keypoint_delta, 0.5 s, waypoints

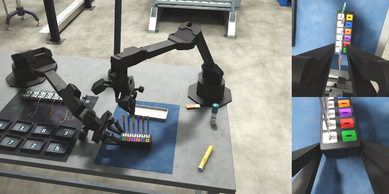R -92 780 793, 75 65 -12, -14 -2 -99, 46. L -48 644 798, 19 98 -1, -7 1 -100, 16. Camera 801, 0 59 81, 100 0 0

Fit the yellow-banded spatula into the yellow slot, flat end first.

R500500500499500496500500505 L503521504495500494497500503
